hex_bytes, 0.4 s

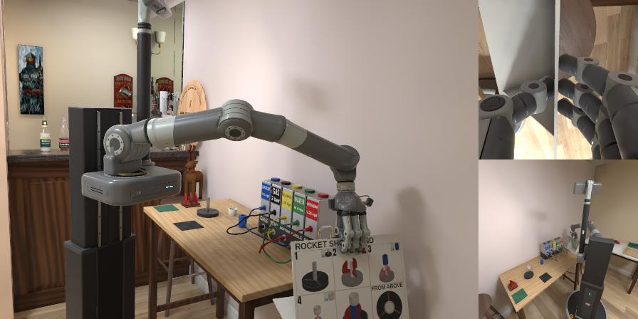R 380 436 1143, 8 96 -26, 28 -27 -92, 0, tips 0 -13 175, 30 7 178, 0 8 178, -30 9 178. Base. Camera 622, 1 15 99, 100 -5 0

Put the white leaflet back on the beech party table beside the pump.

80EA46794800800800FFF8008008008008008008007F27FC800800800800800800
